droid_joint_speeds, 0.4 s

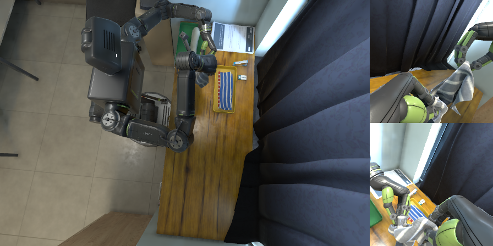R joints 104 15 -67 101 -101 90 -110, 423 75 1128, -8 19 -98, 94 35 -1, 0, tips 16 43 122, 21 58 125, 4 57 125, -13 54 122, -28 56 110. L joints 43 59 -27 109 119 -64 28, 416 150 1043, -41 -79 -47, -89 46 0, 0, tips 14 -40 125, 19 -51 126, 5 -50 125, -13 -47 122, -28 -49 109. Torso joints 356. Base. Camera 367 -360 1922, -2 20 -98, 100 8 0

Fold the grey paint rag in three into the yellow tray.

[-0.06, 0.09, 0.07, 0.06, 0.03, -0.07, 0.03, 0.74, 0.001, -0.028, 0.005, 0.000, 0.023, 0.003, 0.000, 0.020, 0.003, 0.001, 0.017, -0.001, 0.002, 0.022, 0.000, 0.24, 0.09, -0.04, 0.11, -0.23, -0.04, 0.27, 1.00, 0.000, 0.000, 0.000, 0.000, 0.000, 0.000, 0.000, 0.000, 0.000, 0.000, 0.000, 0.000, 0.000, 0.000, 0.000, 0.000, 0.000, 0.000, 0.000]
